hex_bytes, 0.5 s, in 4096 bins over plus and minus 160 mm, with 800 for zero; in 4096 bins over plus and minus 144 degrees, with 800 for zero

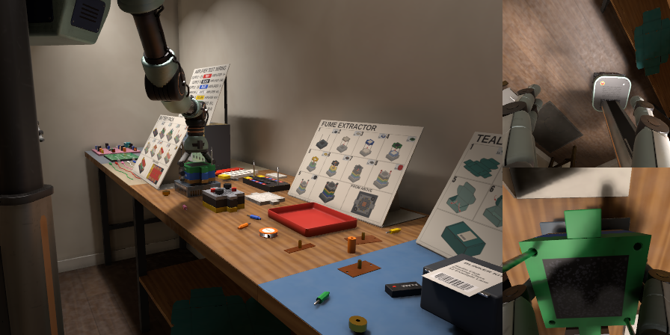R -201 285 1413, 0 100 0, 85 0 52, 94, tips 0 -56 146, 12 55 147, -12 55 147. L -758 129 1278, 0 100 0, 99 0 -14, 126, tips 0 75 145, 12 -74 147, -12 -74 147. Base. Camera 350, 0 18 98, 100 0 0

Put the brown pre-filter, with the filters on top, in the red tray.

7F77FE4698008008005EA8008008008008008008008008007FF7FF800800800800000800800800800800800800800800800800800
